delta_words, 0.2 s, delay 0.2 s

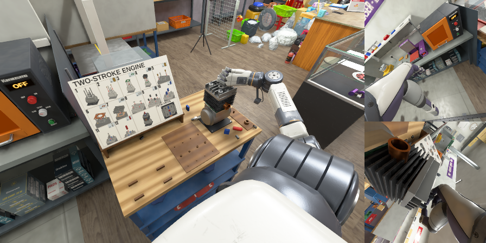R 191 419 704, -43 13 90, -90 -1 -43, 3, tips 18 33 107, 19 57 108, 7 45 64, -10 43 58, -22 41 52. L -575 171 -158, 0 100 0, 70 0 -72, 96, tips 15 12 123, 21 -106 124, 4 -106 125, -13 -107 122, -28 -104 102. Base. Head -44 47. Camera 686, 0 73 68, 100 0 0

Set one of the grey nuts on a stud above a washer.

R down 6 away 1 tipaway 0 close 3t500503499i500496498m500500501r500500500l500500500 L right 0 B500500500
